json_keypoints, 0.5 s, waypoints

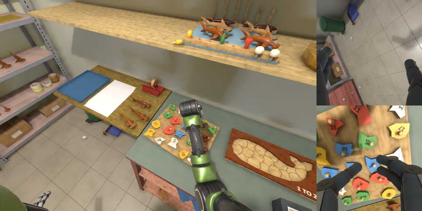R 602 -155 141, 0 0 -100, -72 70 0, 26, tips 0 -22 145, 12 21 146, -12 21 146. L 190 527 1, 59 14 -80, -72 -36 -59, 126, tips 0 75 145, 12 -74 147, -12 -74 147. Base. Head 3 46. Camera 117 7 832, 69 4 -72, 6 -100 0
{"right": {"points": [601.8, -155.4, 260.6, 618.1, -171.2, 140.6, 585.4, -139.3, 140.6], "thumb": [0.0, -21.9, 145.3], "index": [11.5, 20.9, 146.4], "middle": [-11.5, 20.9, 146.4]}, "left": {"points": [119.2, 510.6, 96.8, 137.2, 500.8, -42.2, 242.6, 553.0, 44.6], "thumb": [0.0, 75.2, 145.4], "index": [11.5, -74.1, 146.5], "middle": [-11.5, -74.1, 146.5]}, "base": [0.0, 0.0, 0.000], "head": [0.060, 0.805]}

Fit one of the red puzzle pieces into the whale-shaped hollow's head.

{"right": {"points": [600.1, -155.7, 261.2, 616.9, -171.4, 141.2, 583.8, -139.2, 141.3], "thumb": [0.0, -21.8, 145.3], "index": [11.5, 21.2, 146.5], "middle": [-11.5, 21.2, 146.5]}, "left": {"points": [118.1, 510.6, 96.9, 136.3, 500.9, -42.1, 241.5, 553.0, 44.8]}, "base": [52.4, 45.8, 0.114]}
